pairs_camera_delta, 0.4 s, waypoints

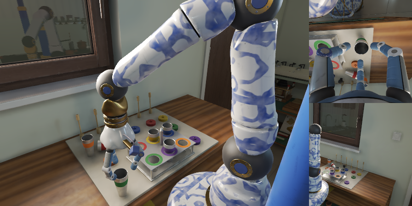R -99 186 554, 0 91 42, -99 5 -10, 56, tips 0 -36 147, 31 18 146, -31 18 147. Base. Camera 522, 0 -91 -42

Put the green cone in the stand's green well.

position x=-1 y=+4 z=+2 rotation rx=+0.0 ry=+0.0 rz=+0.1 grip=+1 thumb thumb_x=+0 thumb_y=+0 thumb_z=+0 index index_x=+0 index_y=+0 index_z=+0 middle middle_x=+1 middle_y=+0 middle_z=+0 | base forward=+0 left=+0 turn_left=+0.0
